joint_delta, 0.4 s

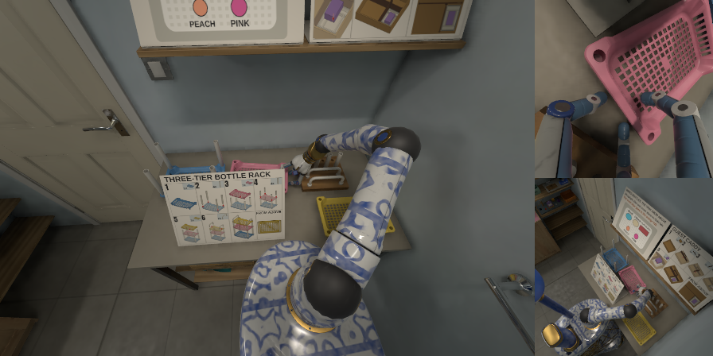R joints 45 62 38 90 -5 40 -36, 568 -44 35, 10 49 -86, 94 23 24, 54, tips 0 -35 147, 30 18 146, -30 17 146. Torso joints 571. Base. Camera 13 140 787, 59 -9 -80, -15 -99 0

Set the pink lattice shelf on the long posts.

R496508495495500498503499t500500500i499499500m501500500 B500500500
